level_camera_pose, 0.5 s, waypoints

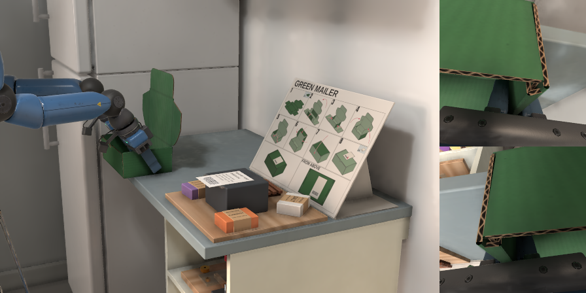R -188 485 1537, 47 86 18, -45 6 89, 15. L -286 478 1738, 46 85 27, -43 -5 90, 17. Base. Camera 1350, 0 27 96, 100 0 0
R453621634547586518455506589015 L429619684546585527457495590017 B500500500

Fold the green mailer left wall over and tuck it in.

R454624632549586518455507589013 L428625686545585528456494589013
